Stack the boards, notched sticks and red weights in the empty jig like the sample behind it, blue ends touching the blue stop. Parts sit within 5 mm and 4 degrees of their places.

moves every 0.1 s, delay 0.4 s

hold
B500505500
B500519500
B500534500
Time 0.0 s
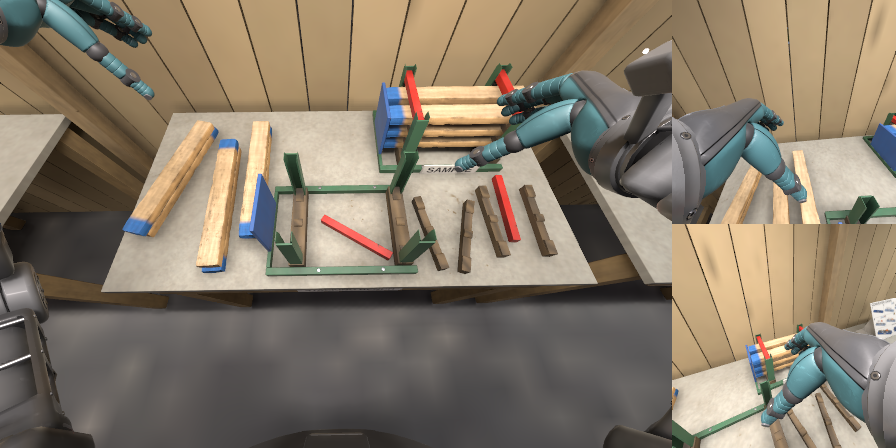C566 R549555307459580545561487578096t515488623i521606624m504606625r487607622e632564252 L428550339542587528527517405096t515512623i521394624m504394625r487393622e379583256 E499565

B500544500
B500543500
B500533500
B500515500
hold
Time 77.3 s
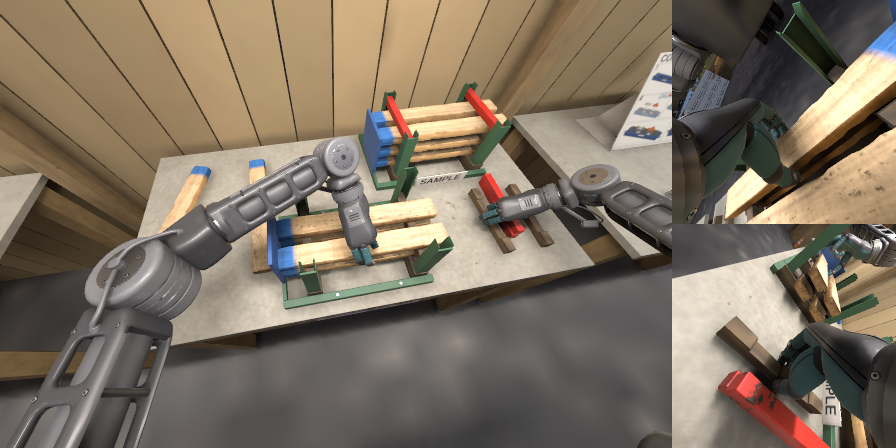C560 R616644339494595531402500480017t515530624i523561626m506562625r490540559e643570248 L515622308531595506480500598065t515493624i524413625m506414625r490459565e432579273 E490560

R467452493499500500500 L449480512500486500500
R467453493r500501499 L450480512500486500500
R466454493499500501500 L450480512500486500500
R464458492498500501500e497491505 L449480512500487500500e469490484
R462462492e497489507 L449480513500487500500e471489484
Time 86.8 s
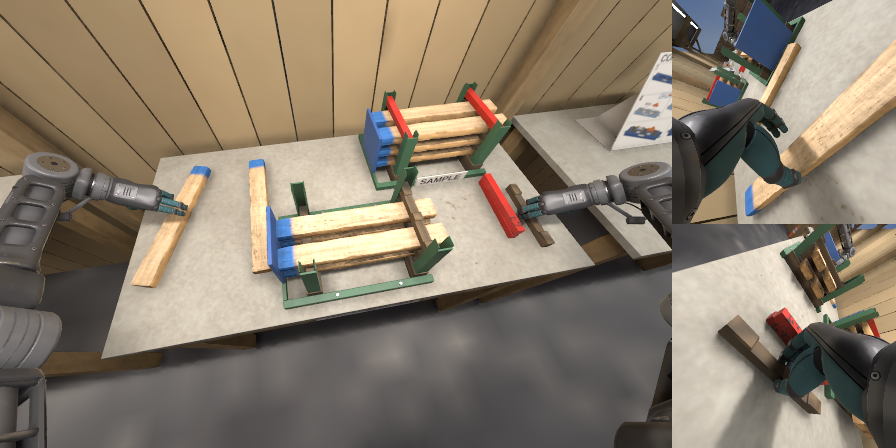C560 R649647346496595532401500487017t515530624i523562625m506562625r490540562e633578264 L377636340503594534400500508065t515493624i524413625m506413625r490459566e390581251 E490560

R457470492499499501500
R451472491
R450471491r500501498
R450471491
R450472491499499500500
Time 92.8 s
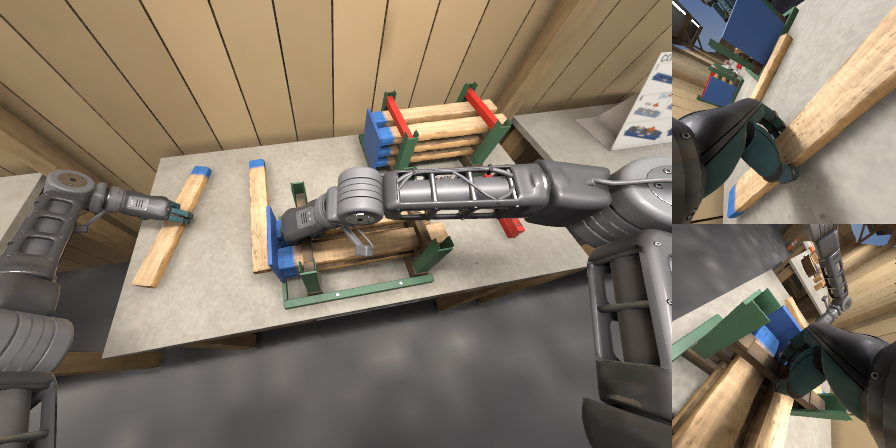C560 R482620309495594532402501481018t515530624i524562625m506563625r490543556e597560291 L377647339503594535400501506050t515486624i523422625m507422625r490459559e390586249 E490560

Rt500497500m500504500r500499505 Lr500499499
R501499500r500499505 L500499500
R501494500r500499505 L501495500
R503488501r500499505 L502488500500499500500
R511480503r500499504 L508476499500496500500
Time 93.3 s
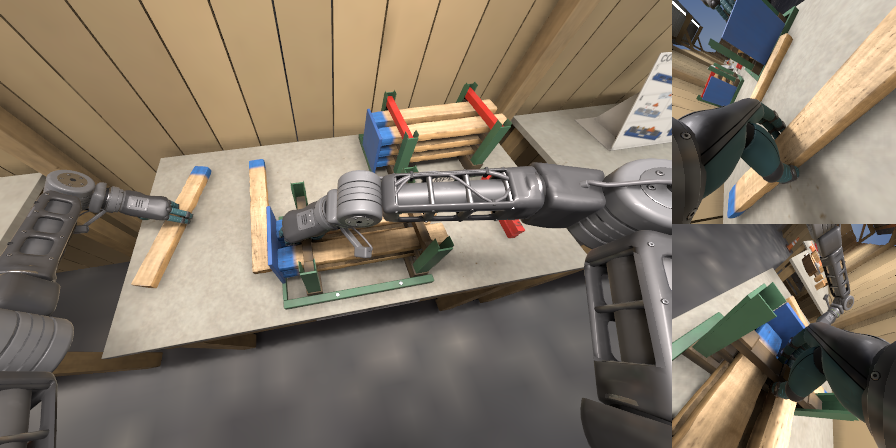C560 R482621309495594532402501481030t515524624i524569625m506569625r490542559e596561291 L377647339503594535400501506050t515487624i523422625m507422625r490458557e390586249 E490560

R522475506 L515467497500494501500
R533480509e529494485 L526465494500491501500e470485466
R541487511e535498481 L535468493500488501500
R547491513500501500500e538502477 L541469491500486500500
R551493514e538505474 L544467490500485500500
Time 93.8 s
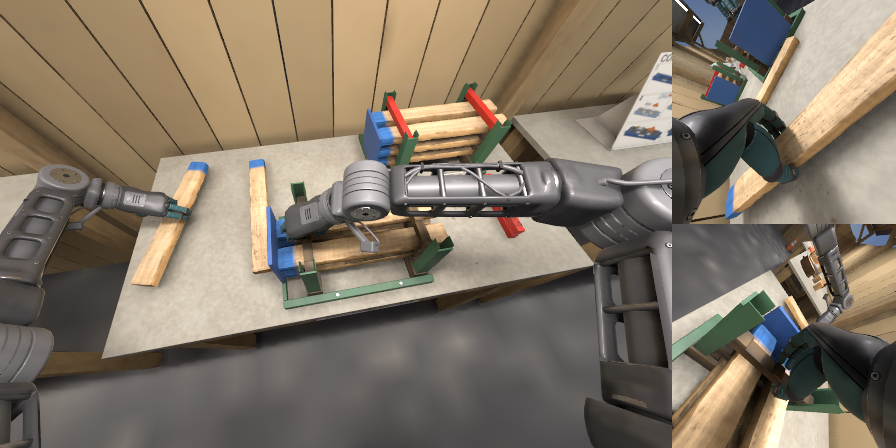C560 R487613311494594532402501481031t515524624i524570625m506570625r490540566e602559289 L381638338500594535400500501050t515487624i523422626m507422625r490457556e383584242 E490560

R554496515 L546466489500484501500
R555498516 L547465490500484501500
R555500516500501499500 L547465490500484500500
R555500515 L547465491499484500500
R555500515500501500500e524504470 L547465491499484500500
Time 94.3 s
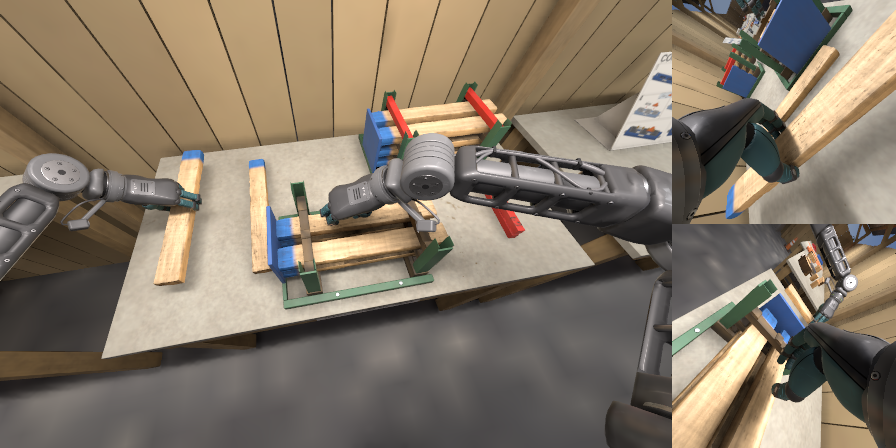C560 R511608318494594533402500482031t515524624i524570625m506570625r490540566e621560277 L401621333489594533403497476050t515487624i523422626m507422625r490457556e372576227 E490560

R555500515 L547465491499484500500
R554500516500501500500 L546466490499483501500
R554503515 L547467490499483501500
R554505515 L548469490499482501500e516478525
R554508515500501499500 L550473490499482500500e520477528
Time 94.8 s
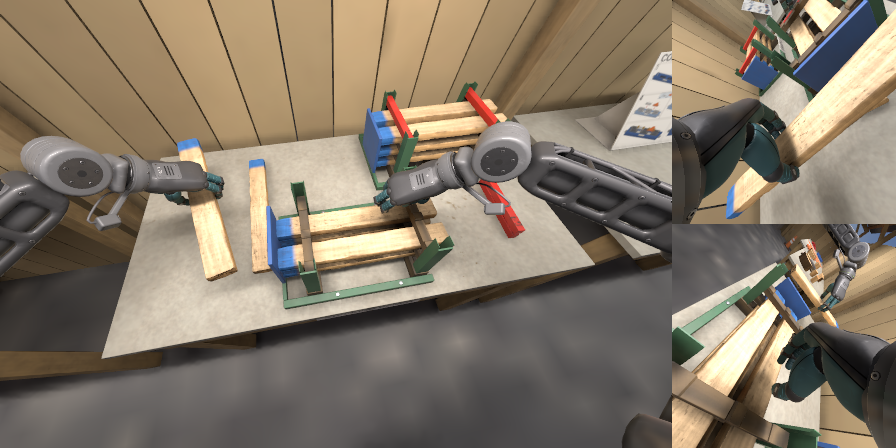C560 R540608326494594533402500483031t515524624i524570625m506570625r490540566e635564261 L425604328479594528414496449050t515487624i523422626m507422625r490457556e372568227 E490560

R554511515 L552478490499481500500e526476532
R553514514 L553483489499481501500
R553513514500501500500 L555487489499481501500
R553513515 L555492489499480500500
R553514515 L554496489498480500500
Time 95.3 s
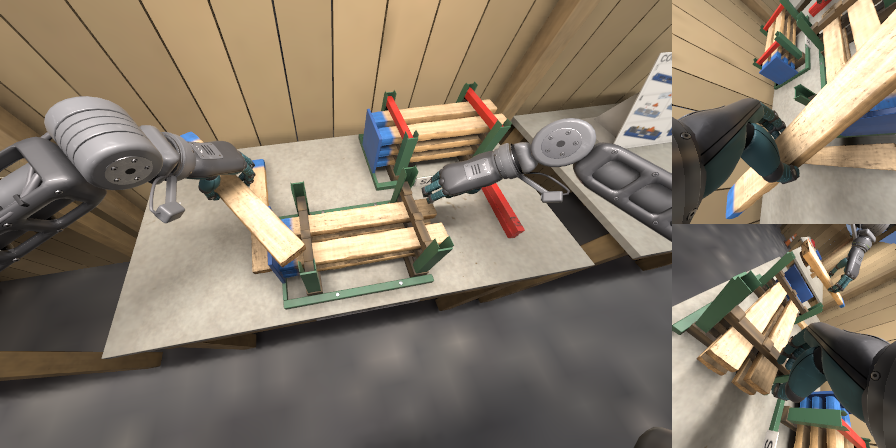C560 R568611334495594533401500484031t515524624i524570625m506570625r490540566e642567250 L450590323470594517435493424050t515487624i523422626m507422625r490457556e381558241 E490560

R553514514500501499500 L554499489498480500500e551481531
R553513514 L554502489499481501500
R553514514500501500500 L554505489499481501500
R552513514 L553511489499481500500
R552514514 L552515489499481499500
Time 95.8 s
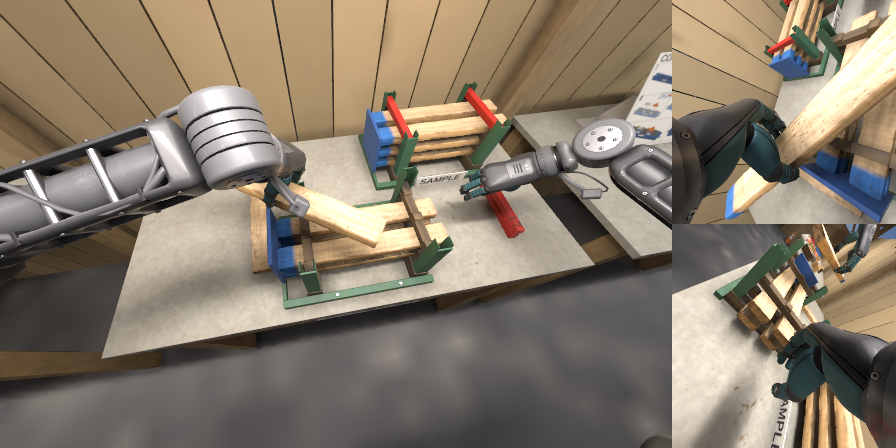C560 R593618342495594533401500485031t515524624i524570625m506570625r490540566e643569247 L476586317465594505462490408050t515487624i523422626m507422625r490457556e398550256 E490560

R547515513500501499500e491500518 L551521489499481500500e560502513
R539518511 L549526490499482500500e559501508
R527517508 L542529491499485500500e550505504
R514516503 L532530493499489499500
R504511501 L520526496500493499500
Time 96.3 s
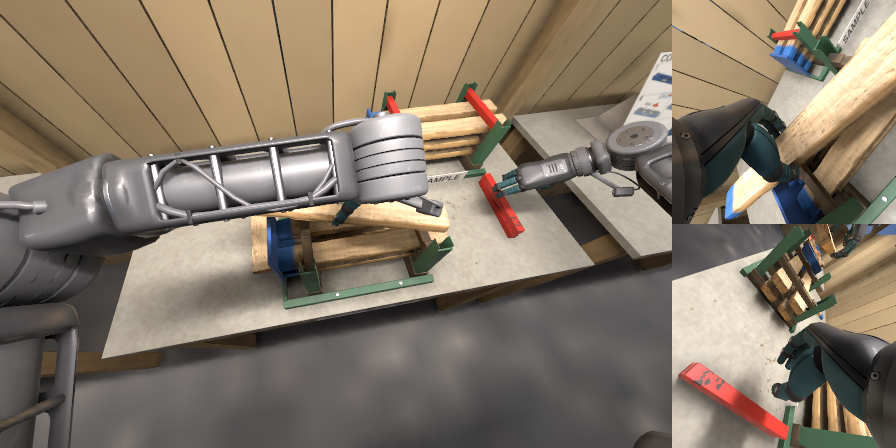C560 R622626350495594532401499486031t515524624i524570625m506570625r490540566e640570254 L506593311466593489500488401050t515487624i523422626m507422625r490457556e434546270 E490560

L509519498500496500500
L503510500
hold
L500500500
hold
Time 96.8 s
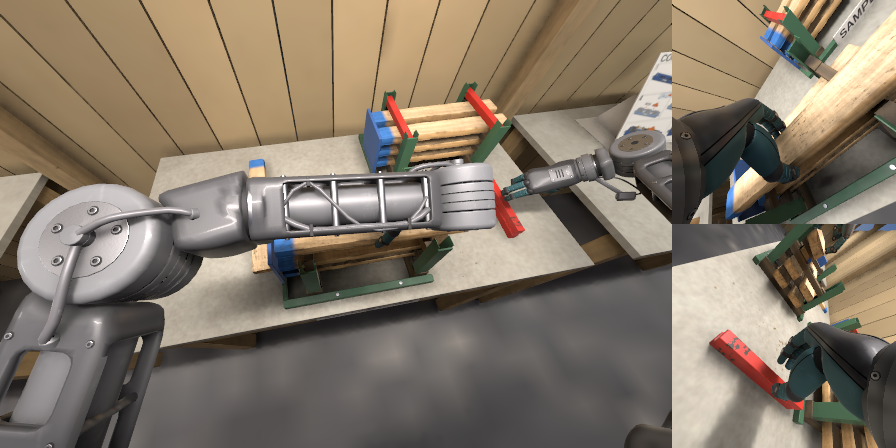C560 R630632352496594533401500487031t515524624i524570625m506570625r490540566e637572259 L521607308469593481518486403050t515487624i523422626m507422625r490457556e453551272 E490560

R500500500
L498502502500500499500
L496508503500500498500
L495511502500500498500
L495510501
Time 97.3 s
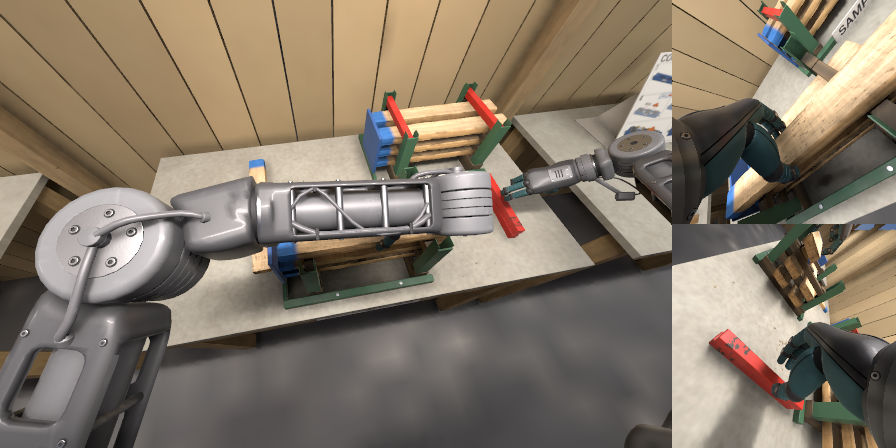C560 R630632352496594533401500487031t515524624i524570625m506570625r490540566e637572258 L522608308469593481518486403050t515487624i523422626m507422625r490457556e453552272 E490560

L495507501501500499500
L495504503503500500500
L495502502506500501500
L495503498511500502500t502482497i500509498m499509498r500499499e496505501
L496503496510500502500t501491499i500504499m499504499e495507501
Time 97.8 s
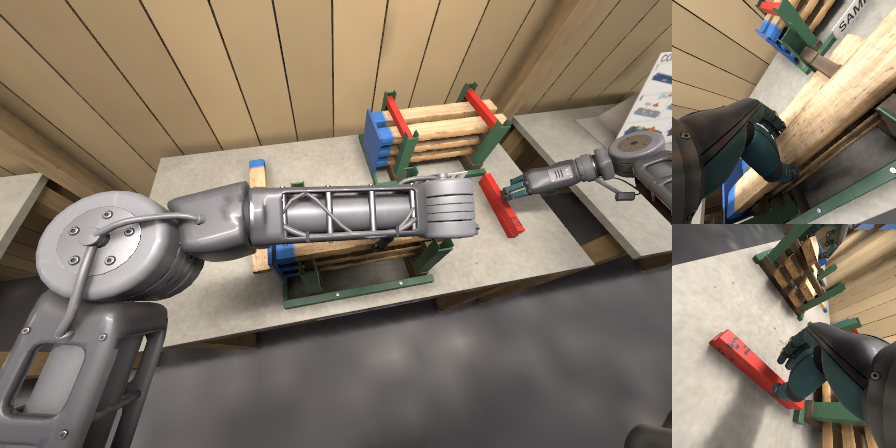C560 R630632352496594533401500487031t515524624i524570625m506570625r490540566e637572258 L519612308471594481518486403050t515487624i523422626m507422625r490457556e450554273 E490560

L497502496505500501500t499500500i499500500m501500500r500501500e497505501
Lt499502500i499498500m500498500r500501501
L497500500500499500500t499504500i500496500m500496500
Lt499506500i500493500m500494500r500501503
Li500495500m500495500r500501505
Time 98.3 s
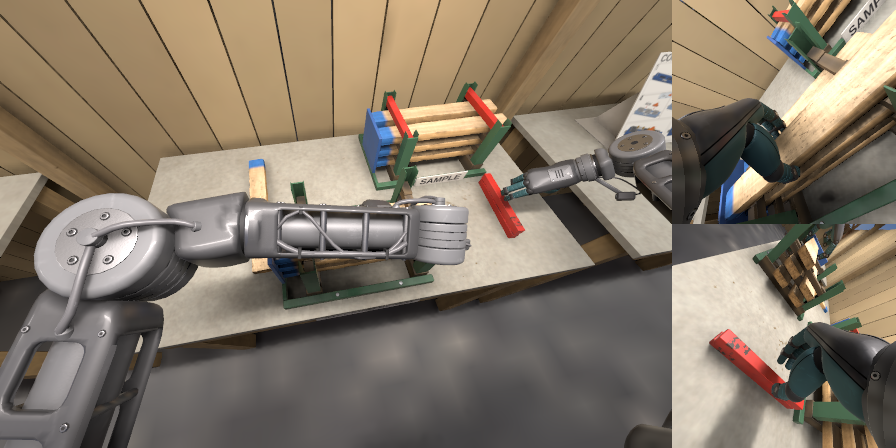C560 R630632352496594533401500487031t515524624i524570625m506570625r490540566e637572258 L517614308469595494518500402052t517487624i524421625m507421625r490457556e447556273 E490560

L501500500t500502500r500501505
L501497500t500499500r500501505
L500492500t500501500i500499500m500499500r500501504
L495482502500503500500t500501500r500501503
L489474505500506500500r500500502
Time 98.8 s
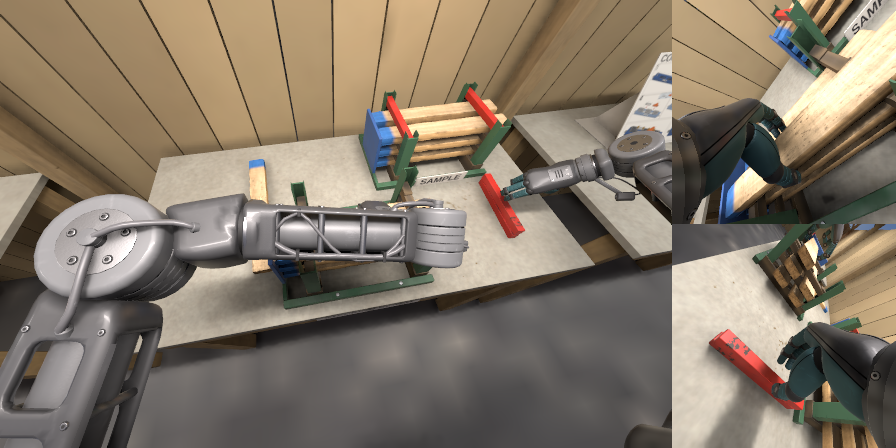C560 R630632352496594533401500487031t515524624i524570625m506570625r490540566e637572258 L517614308469595494519500402064t515493624i523414625m507414625r490459561e447556273 E490560

L481471510500511501500
L473474514500515501500
L468477517500518500500
L465479518500519500500
L463481519500519500500e452494486
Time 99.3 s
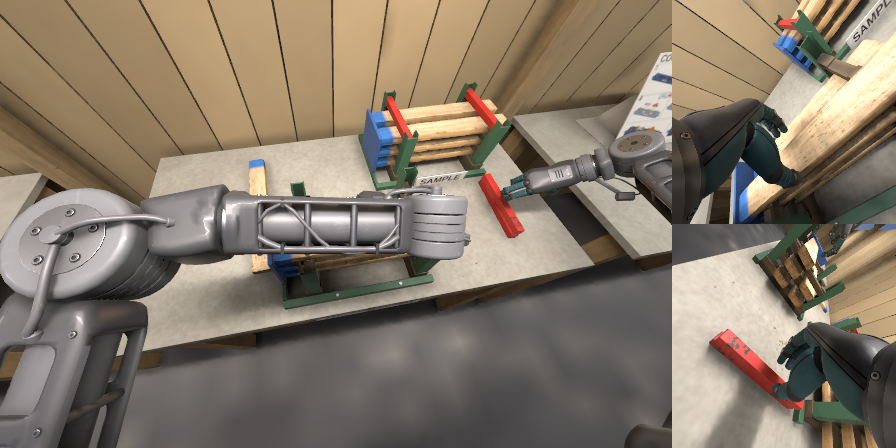C560 R630632352496594533401500487031t515524624i524570625m506570625r490540566e637572258 L512605310468595497510500401065t515494624i523413625m507413625r490460566e441552272 E490560

L461484520500519500500e452497483
L459488522500519500500e453502481
L456491523500518500500
L453496524500518501500
L452501525500519501500
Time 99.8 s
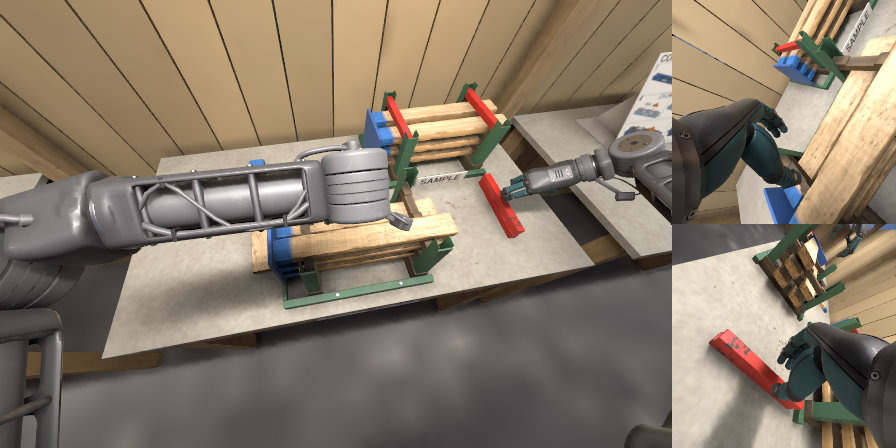C560 R630632352496594533401500487031t515524624i524570625m506570625r490540566e637572258 L494594320469595508476500403066t515494624i523413625m507413625r490460566e416548266 E490560

L455508524500519500500
L458514521500519500500
L463521519500519500500
L467527517500519500500e482518486
L472532515500519500500e486517488
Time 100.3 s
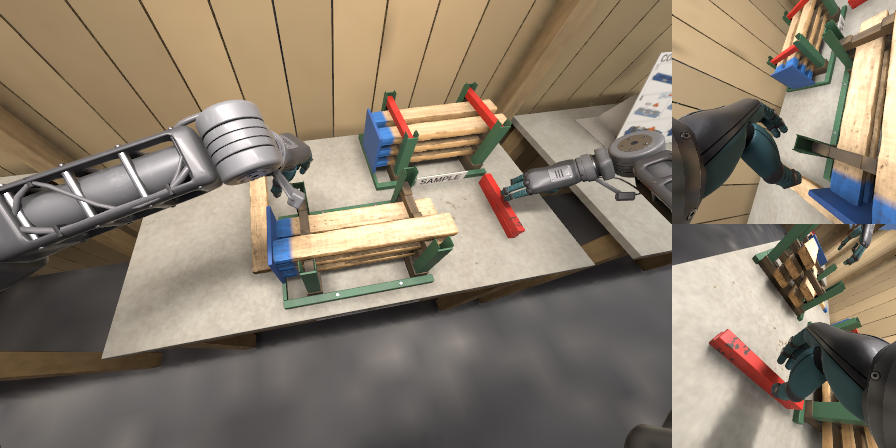C560 R630632352496594533401500487031t515524624i524570625m506570625r490540566e637572258 L470593333473595518445500416066t515494624i523413625m507413625r490460566e395555254 E490560

L475535513500519501500
L476538511500519501500
L477538511501519500500
L477539512501519500500
L478539512500519500500
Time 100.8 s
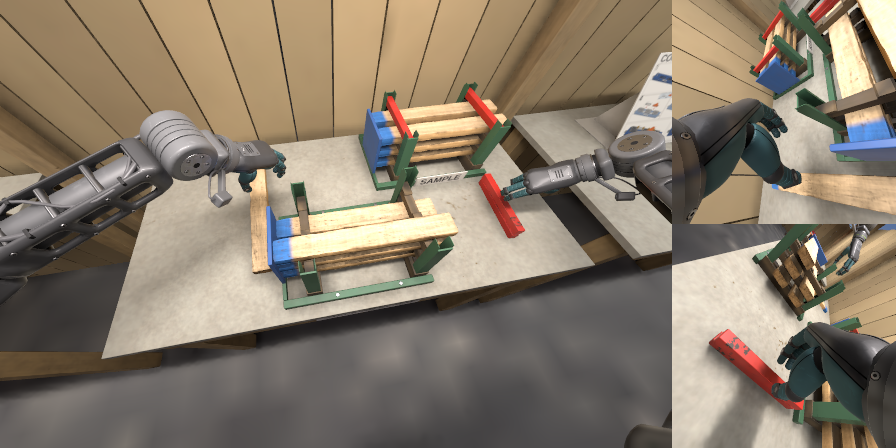C560 R630632352496594533401500487031t515524624i524570625m506570625r490540566e637572258 L454607341480595526420500440066t515494624i523413625m507413625r490460566e386565247 E490560

L481538510500517500500
L484537508501514500500
L489530505501509501500e505513502
L495520502500505501500
L499510501
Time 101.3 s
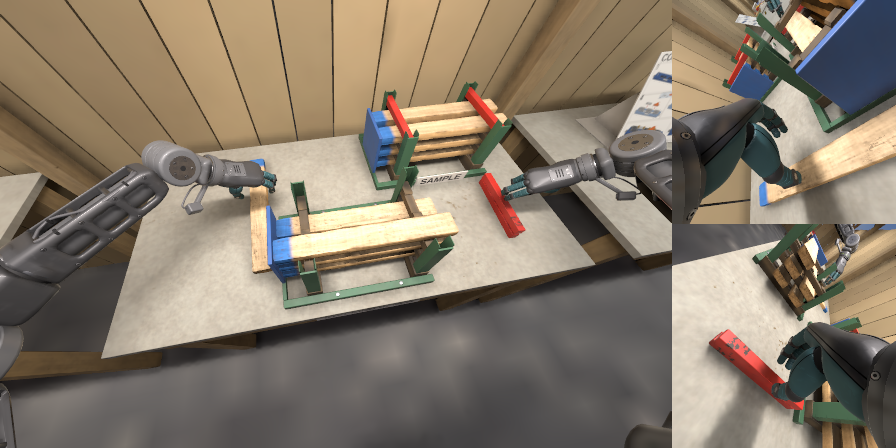C560 R630632352496594533401500487031t515524624i524570625m506570625r490540566e637572258 L442627347490594531405501469066t515494624i523413625m507413625r490460566e386578247 E490560

hold
L500501500
hold
R500500500
L500502500
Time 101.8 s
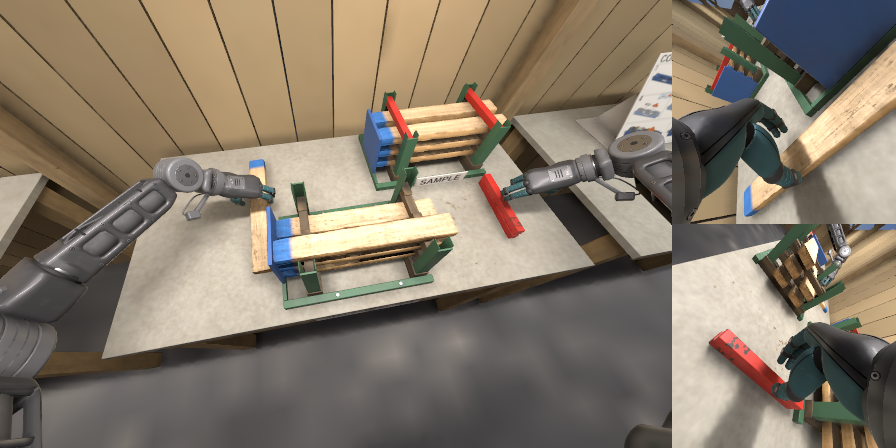C560 R630632352496594533401500487031t515524624i524570625m506570625r490540566e637572258 L439637349493594533403500478066t515494624i523413625m507413625r490460566e388583248 E490560

L500506499t500498500i500501500m499501500
L501514498501499500500t500495500i500505500m499505500
L501520499t500495500m500505500
L500521499t500495500i500505500m500505500
L500516500t500496500i500505500m500505500
L500509500t500501500i500505500m500505500
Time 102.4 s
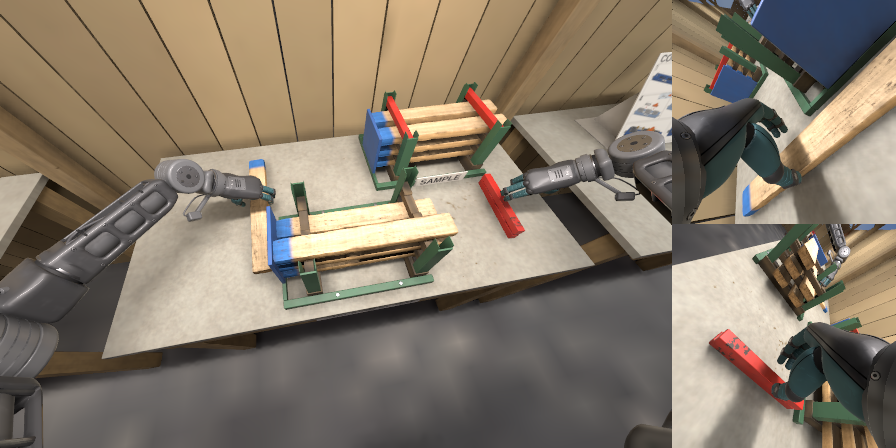C560 R630632352496594533401500487031t515524624i524570625m506570625r490540566e637572258 L439639348492594533403500477064t515493624i523414625m506414625r490460566e388584248 E490560

Lt500501500i500505500m500505500
Lt500496500i500501500m500501500
Lt501487499i500503500m500503499r500500498
Lt501479497i500506499m500506498r500500497
Li499508499m500508498r500500497
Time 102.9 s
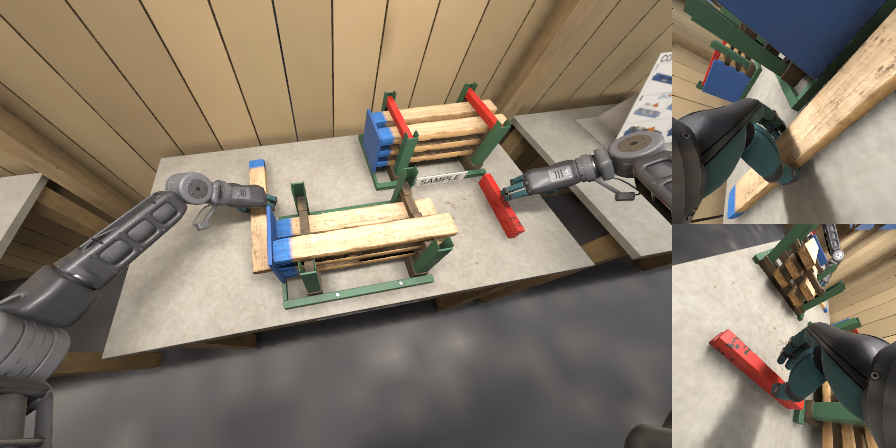C560 R630632352496594533401500487031t515524624i524570625m506570625r490540566e637572258 L440647348492594533403500477053t515490624i523421625m506421625r490460566e388587248 E490560

Lt501480497i499510498m500510498r500500497
L501497500r500500497
L501491500r500500497
L500479501i499510499r500500497e497489500
L499467501e495482500
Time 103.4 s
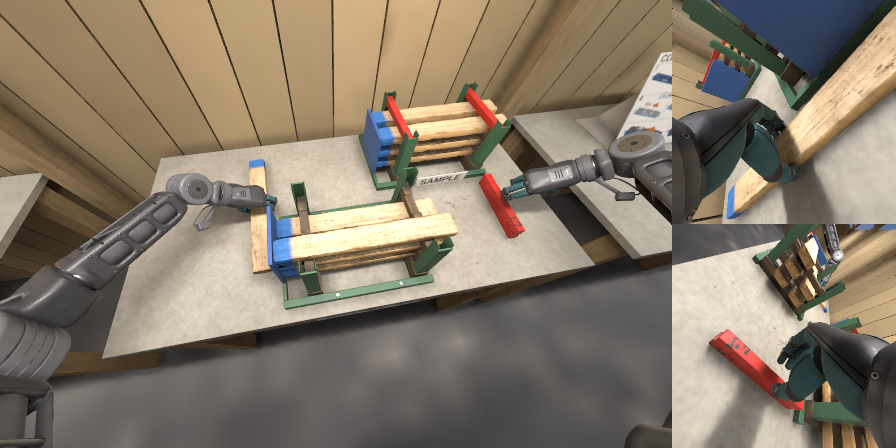C560 R630633352496594533401500487031t515524624i524570625m506570625r490540566e637572258 L439647348492594533403500477050t515487624i523422625m506422625r490460563e388587247 E490560

L499455501r500499498
L500447500
L501443500
L500443501r500499499
Re500501500 L502444500500499500500e500475502
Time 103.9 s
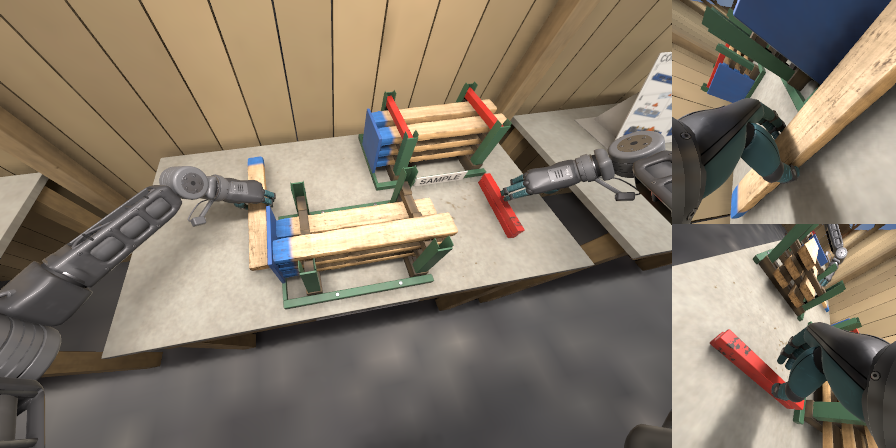C560 R630632352496594533401500487031t515524624i524570625m506570625r490540566e637572258 L440639348492594533403500477050t515487624i524422625m507422625r490459558e387583248 E490560

L506444499500497500500e501474503
L513448497499493501500r500499499e503474503
L522455495499488501500e505475504
L530468493500484501500e505476503
L534482491500482501500
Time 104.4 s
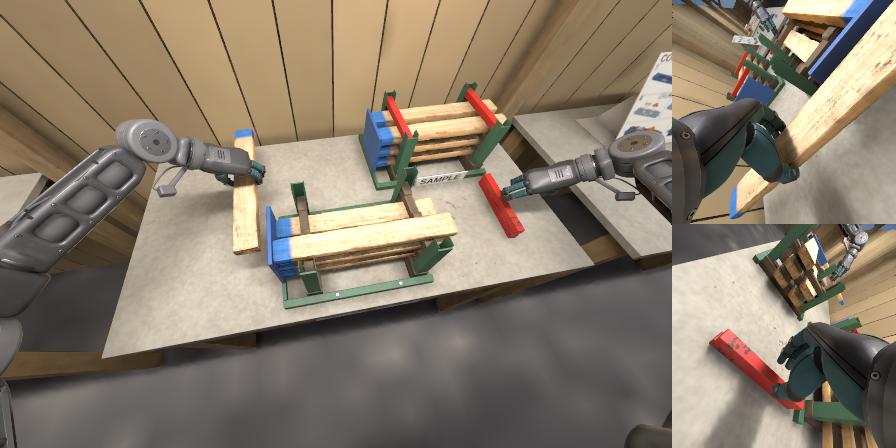C560 R630633352496594533401500487031t515524624i524570625m506570625r490540566e637572258 L440608348492594533403500476050t515487624i523422625m507422625r490458557e386570248 E490560

L535491491499481502500
L535497492499481501500
L535498492499481501500
L535500491499481501500
L535499491499481501500e523484514
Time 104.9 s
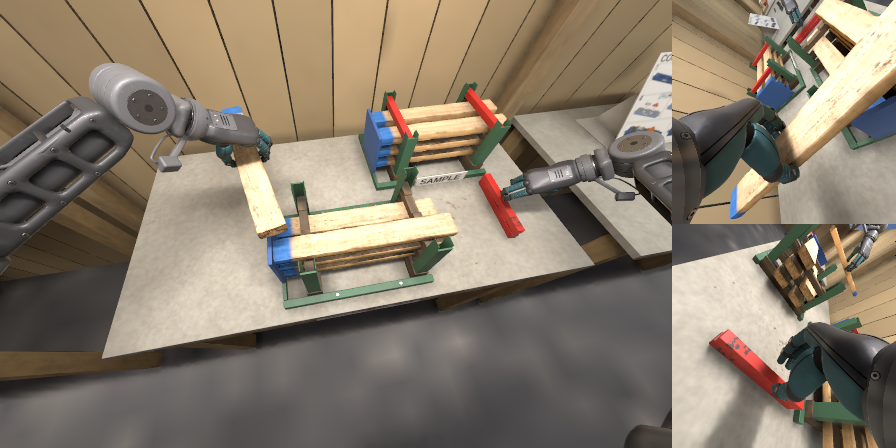C560 R630633352496594533401500487031t515524624i524570625m506570625r490540566e637572258 L453591344482594529412498452050t515487624i523422625m507422625r490457556e390558251 E490560

L535499492499480501500e527484515
L535499492499480501500e531484516
L535499492499481501500e534486516
L535499492499481501500e536488515
L534499492499481500500e539489514
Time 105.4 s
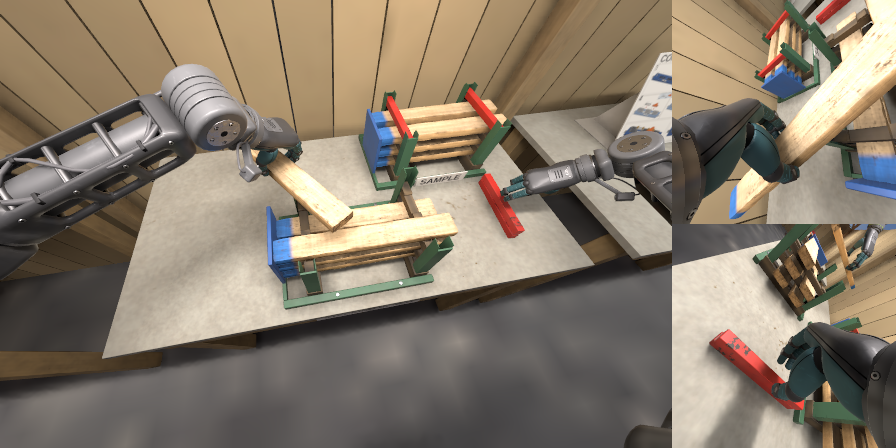C560 R630633352496594533401500487031t515524624i524570625m506570625r490540566e637572258 L471591340471594519434495425050t515487624i523422625m507422625r490457556e401551258 E490560

L534499492498481500500e541490513
L534498491498481500500e543493512
L535499491498481501500e546494510
L534500492499481501500e546495507
L534500492499481500500e546497505
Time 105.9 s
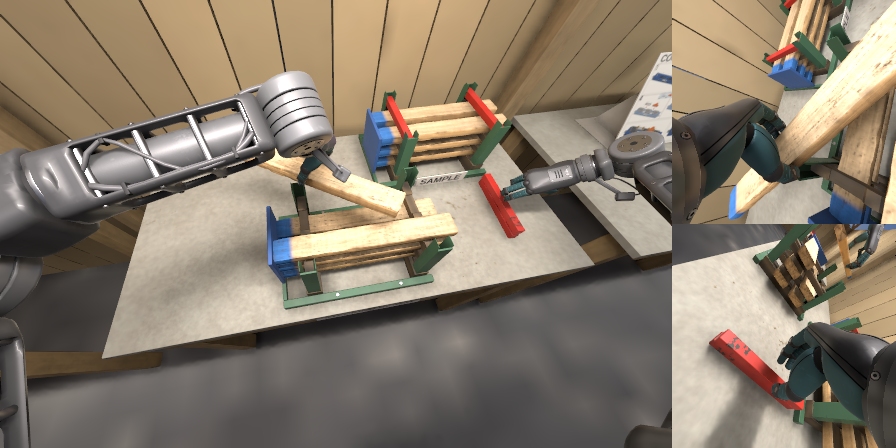C560 R630632352496594533401500487031t515524624i524570625m506570625r490540566e637572258 L489591335466594505464492407050t515487624i523422625m507422625r490457556e420544266 E490560

L534502492499482500500e546501503
L532508492499483500500e544505502
L529517493499484500500e540510501
L520526495499488500500e527519503
L510533498499494500500e512527506
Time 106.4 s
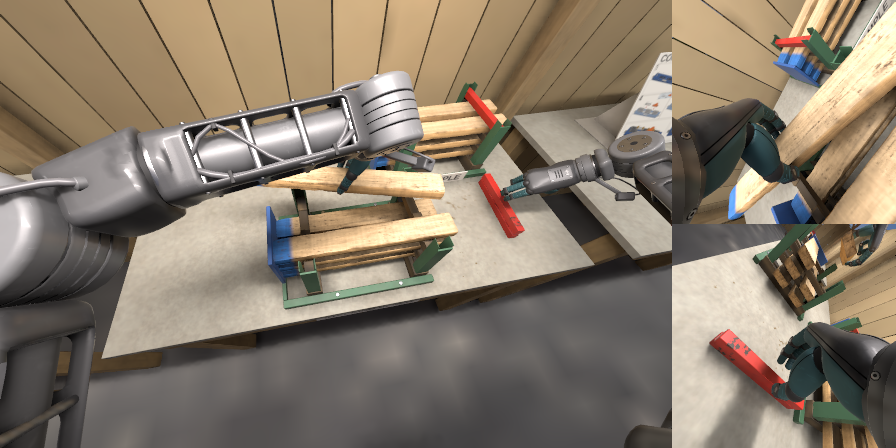C560 R630632352496594533401500487031t515524624i524570625m506570625r490540566e637572258 L507591331466594490498488401050t515487624i523422625m507422625r490457556e444543270 E490560

L503530499e502525506
L500522500e498518504
L500511500
hold
L500500501
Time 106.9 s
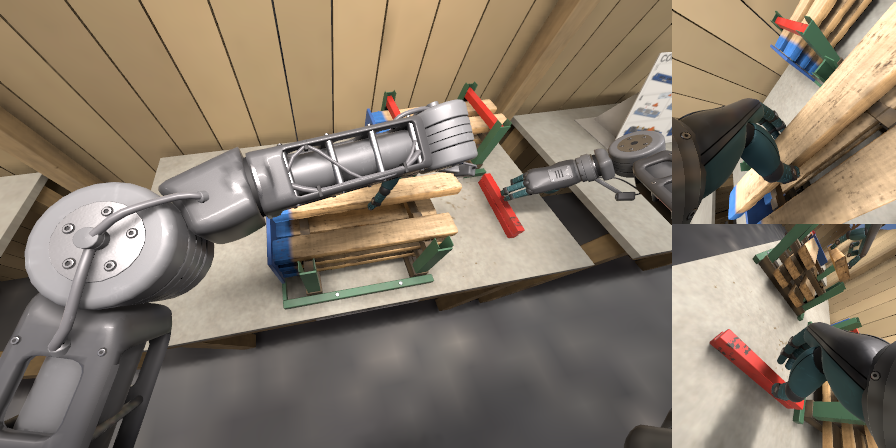C560 R630632352496594533401500487031t515524624i524570625m506570625r490540566e637572258 L518604328469593481518486403050t516487624i523422625m507422625r490457556e456553272 E490560

hold
hold
R498501502 L500502501
R496504505t500501500 L500508502501500501500
R496511505499500500500t500505500i500496500m500496500 L498511502
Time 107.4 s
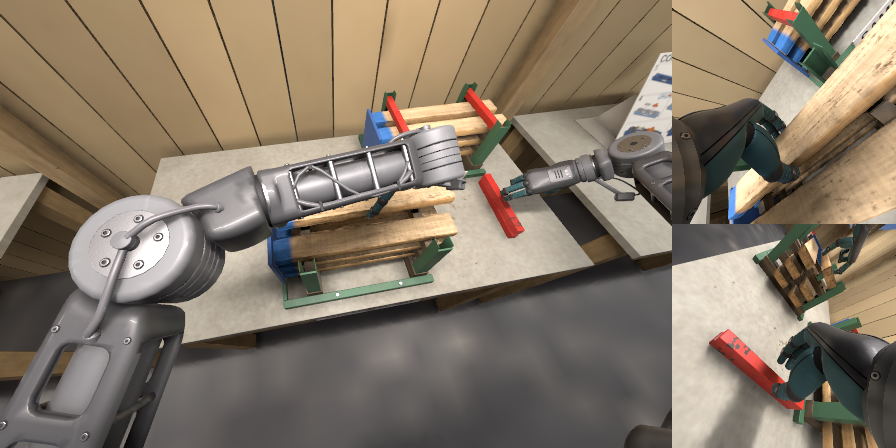C560 R630633352496594533401500487031t515524624i524570625m506570625r490540566e637572258 L518608328469593481518486403050t516487624i523422625m507422625r490457556e455556272 E490560

R497520503 L497510501e498510502
R499523501t500504500i500496500m500496500 L495507501502500500500e493509502
R499518501t500504500i500496500m500496500 L495504502503500500500e494508502
R500509500t500504500i500495500m500496500 L495502502506500501500e492504501
R501503500t500501500i500495500m500501500 L495503498511500502500t500482498i500509499e489504501
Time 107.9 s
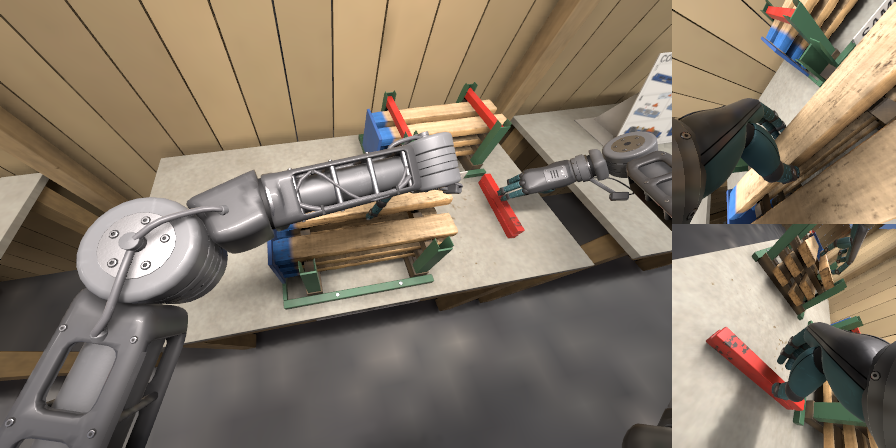C560 R629636354496595532401500487026t515526624i524568625m506567625r490540566e636574261 L517612328468593482518487402050t516487624i523422625m507422625r490457556e455558273 E490560

R501501500t500503499i500499499m500499499 L495503496511500502500t500491499i500504499m500505499e492504502
Rt501510497i499496498m500495498r500500498 L497502497t500501500i499500500m500499500
Rt502517495i498492497m500491497r500500497 L499500499t500502500i499498500m500498500
Rt502517495i498491498r500500497 Lt500504500i500496500m500496500
Rm499491497r500500497 Lt500505500i500493500m500493500r500501503
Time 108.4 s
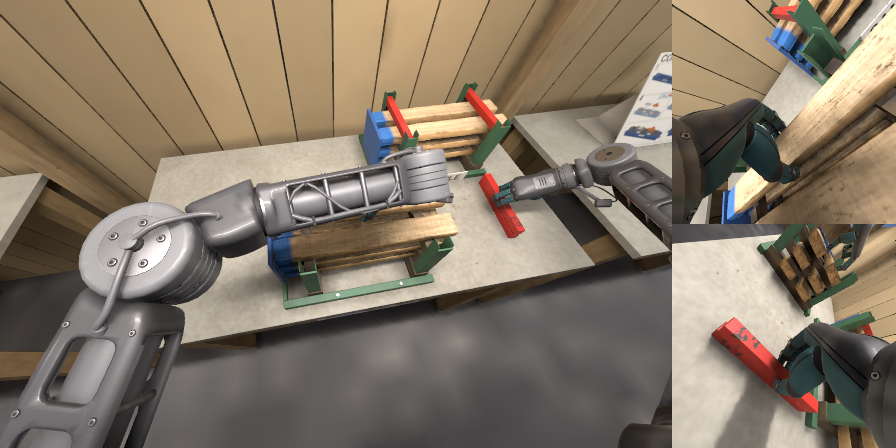C560 R628642354495595532401500487020t515530625i524564626m506565625r490540566e635575261 L515614329467594491518497402050t516487624i524422625m507422625r490457556e452560273 E490560

Rr500500497 Lt500503500r500501505
Ri499491497r500500497 Li500497500m500497500r500501505
Rt503523491i499488496m500488495r500501497 L500497500r500501505
Rt503525490i499487495r500501497 L500492500r500501505
R500496500t503526490i498486495m499487494 L495483499r500501504
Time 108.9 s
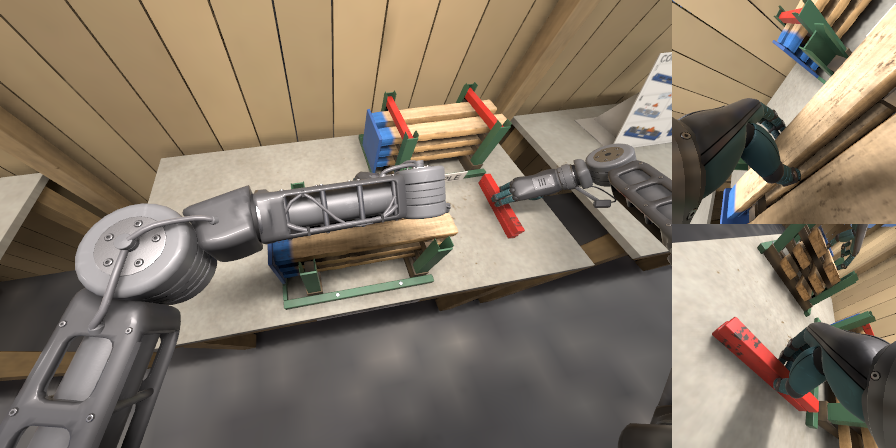C560 R628642354496595532401500487017t515532624i523564625m506564625r490540562e635575262 L514615328466594495518502402062t516492624i523415625m507415625r490458558e450561274 E490560

R500491499r500501498 L488475497
R495479498 L477471494t499500500
R488465498 L466472491
R479454495 L458472489e457480493
R470452490499499500500 L454474488e456472488
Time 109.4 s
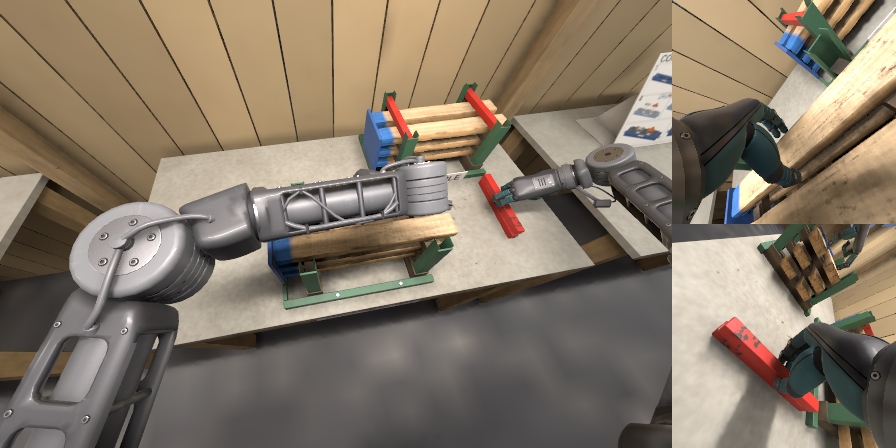C560 R628642354496595531401500487016t515532624i524563625m506563625r490541557e635575261 L512610328466594495518502402064t516493624i523414625m507414625r490459565e447559274 E490560

R464454487 L454474487e457474485
R462456487 L454474488e458474481
R462456487499499501500m500488495r500501499 L454476488e459476478
R461455487 L453477488e459482476
R461458486 L452481487e458491475
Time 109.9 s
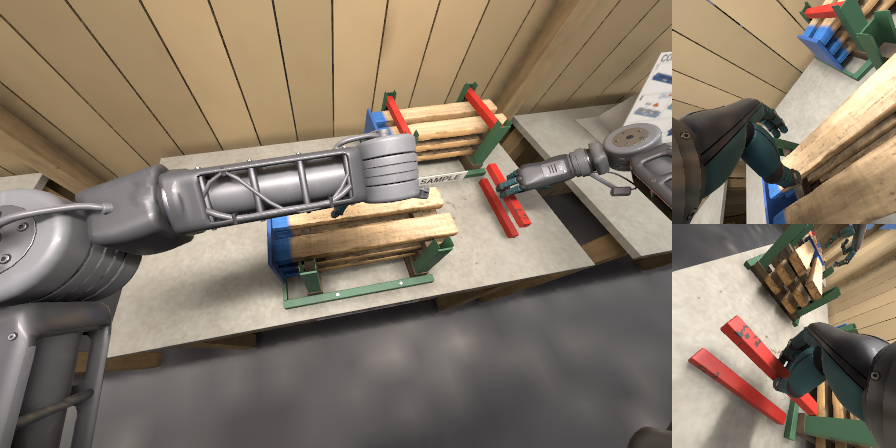C560 R620626351496595531401500486016t516532624i523563625m505563625r490542556e639570255 L495597323466594496518502402064t515493624i523414625m507414625r490459566e430550270 E490560

R460463486499499500500 L451484487
R459470485 L450488486
R458475486499499500500 L450490486
R459481486499499501500t501526490e498493503 L449494486e461505466
R459486486499499501500 L449497487e463508464
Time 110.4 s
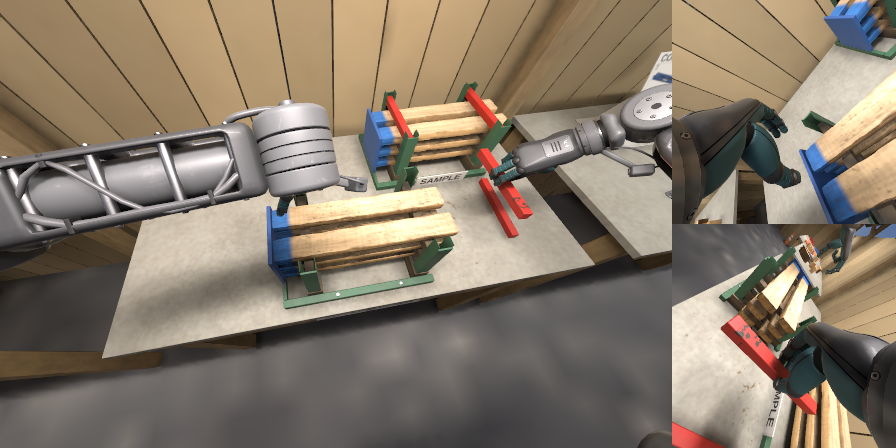C560 R598602342496595530401500485016t516532624i523563625m506563625r490543555e642566249 L468584314466594496518502402064t515493624i523414625m507414625r490459566e403540255 E490560

R460491486499499500500 L448499486e465510461
R462495486499499500500 L449499486
R463497487 L453499487
R464499488499499500500 L459500489
R465499488 L469500492
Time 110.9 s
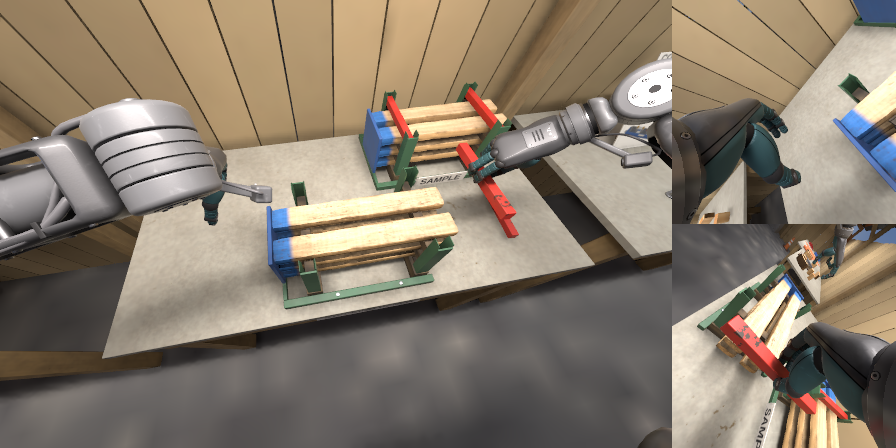C560 R576593334496596528401500484016t515532624i523563625m506563625r490543555e641564251 L441580306466594496518502402064t515493624i523414625m507414625r490459566e382544237 E490560

R466499488499499500500 L480500495
R471499490 L490500498
R479499493499500501500
R489498497
hold
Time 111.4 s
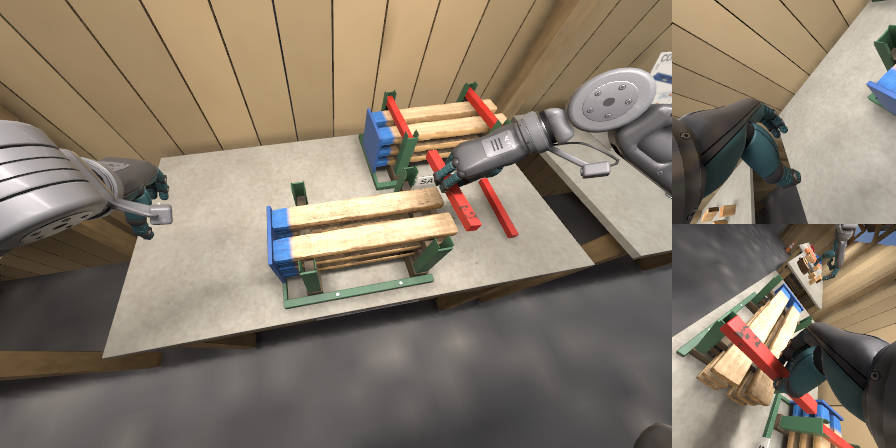C560 R557593326496596526402501482016t515532624i523563625m506563625r490543555e639563255 L420580300466594496518502402064t515493624i523414625m507414625r490459566e372551220 E490560

R500497500
hold
hold
R501499500501499500500t500526490
R502501499501498499500
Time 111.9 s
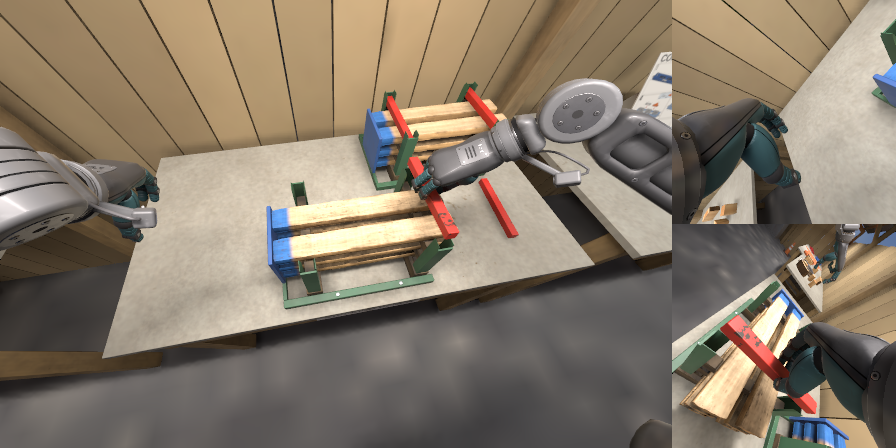C560 R550594323495597525402500482016t515532624i523563625m506563625r490543555e638563257 L419580300466594496518502402064t515493624i523414625m507414625r490459566e371551220 E490560

R503502498502497499500
R503502498502497499500
R502506498
R501512499
R500513501
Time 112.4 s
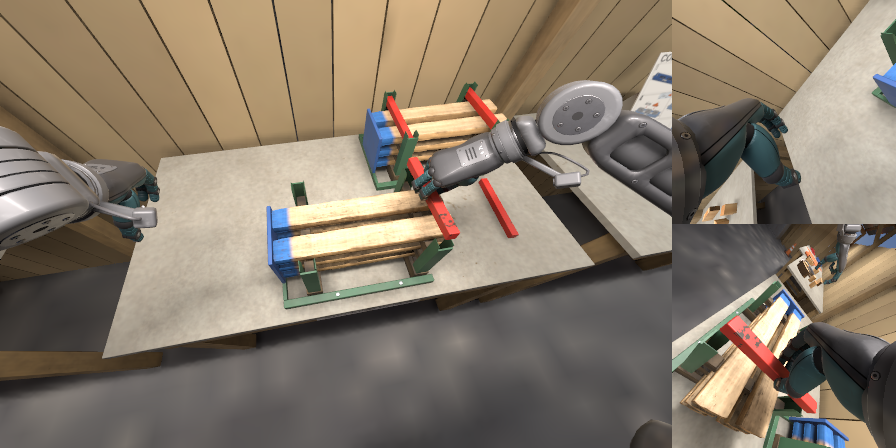C560 R550595323495596526402501480016t514532624i523563625m506563625r490543555e638563257 L419580300466594496518502402064t515493624i523414625m507414625r490459566e371551220 E490560

R499509504
R499507504501500500500
R500509502
R501512500504500500500
R501513499507500501500t501524491i499487496
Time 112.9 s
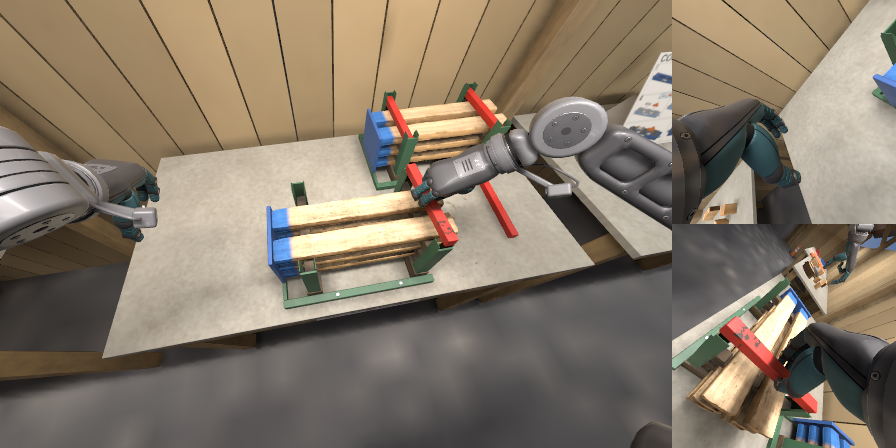C560 R551601323495596527402501478016t514532624i523563625m506563625r490543555e639565256 L419580300466594496518502402064t515493624i523414625m507414625r490459566e371551220 E490560

R501513499506500501500t500512496i499494498m500494497
R501509500t499500500i499500500m500501500
R501504501501500500500t500498500i499502500m500502500
Rt500496500i500504500m500504500
Rt500493500i500506500m500506500r500499503
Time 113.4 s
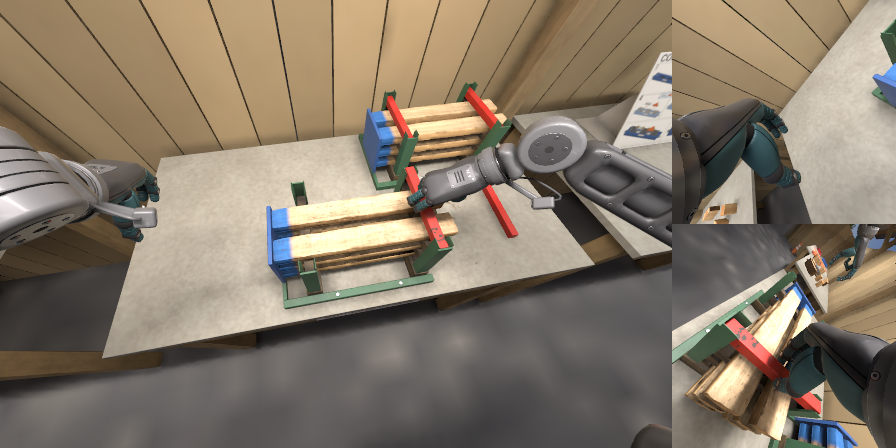C560 R550607323494594533402502478016t515532624i524563625m506563625r490543555e640567253 L419580300466594496518502402064t515493624i523414625m507414625r490459566e371551220 E490560

Ri501506500r500499505
Rt500497500i500502500m500502500r500499505
Ri500499500r500499506
R500499499r500499505
R500494500r500499504
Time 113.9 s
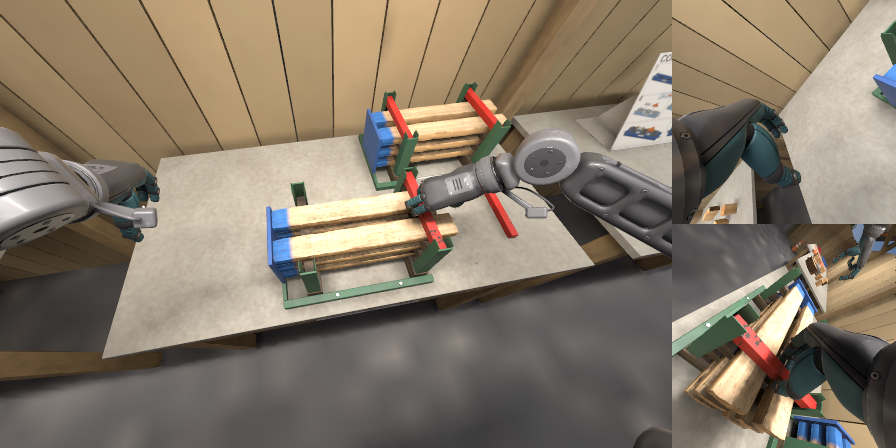C560 R551609323494593535402502478029t515525624i523569625m506569625r490542557e641567253 L419580300466594496518502402064t515493624i523414625m507414625r490459566e371551220 E490560

R503487501
R511478504e501493496
R522473507500501500500
R536476513 L500500500
R547485516499502500500
